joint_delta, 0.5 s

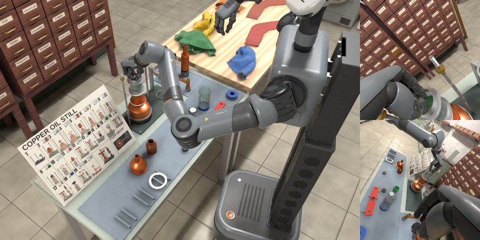R joints 51 145 -44 144 156 -42 -43, 365 -297 1119, 0 0 -100, 67 74 0, 9, tips 17 34 123, 25 60 124, 6 59 125, -13 40 67. L joints 60 40 -54 97 42 -71 48, 670 35 1037, 6 -1 -100, -95 29 -6, 3, tips 17 -34 123, 24 -57 126, 6 -51 123, -14 -43 56. Torso joints 685. Base. Camera 141 992 1956, 22 -63 -74, -95 -32 0

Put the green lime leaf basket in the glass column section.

R500500500500500500500499t500499500i500501500m500500500r500500499 L500500500500500500500508t500504499i500497499m500496500r500501500 B500500500
